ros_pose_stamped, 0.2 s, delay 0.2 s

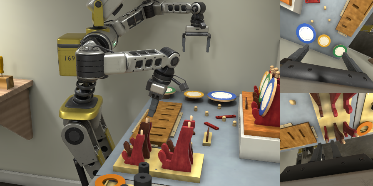R 284 -337 182, -25 5 -97, -19 -98 0, 29. L 496 275 291, -1 0 -100, -100 0 1, 110. Base. Camera 296 -1525 640, -5 95 -31, 100 5 0
right_pose: {position: {x: 0.2840, y: -0.3366, z: 0.1817}, orientation: {x: -0.987, y: 0.096, z: 0.130, w: 0.013}}
right_gripper: {position: 0.0290}
left_pose: {position: {x: 0.4960, y: 0.2751, z: 0.2911}, orientation: {x: 0.707, y: -0.708, z: -0.002, w: 0.003}}
left_gripper: {position: 0.1100}
base: {forward: 0.0000, left: 0.0000, turn_left: 0.000}

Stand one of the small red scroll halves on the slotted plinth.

right_pose: {position: {x: 0.2825, y: -0.3367, z: 0.1718}, orientation: {x: -0.987, y: 0.096, z: 0.129, w: 0.014}}
left_pose: {position: {x: 0.5004, y: 0.2801, z: 0.2911}, orientation: {x: 0.707, y: -0.707, z: -0.001, w: 0.001}}
base: {forward: -0.0002, left: 0.0000, turn_left: 0.000}
